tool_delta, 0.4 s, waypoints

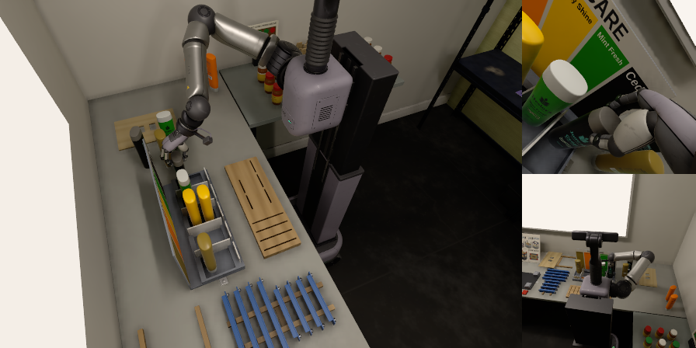R -259 803 657, -1 100 -1, -92 -1 -39, 28, tips 13 19 104, 20 59 105, 6 60 105, -8 36 46. Base. Camera 955, 1 80 60, 100 -1 0

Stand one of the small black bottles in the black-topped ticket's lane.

R500500503500500500485t502521494i499489497m499490496r500500500
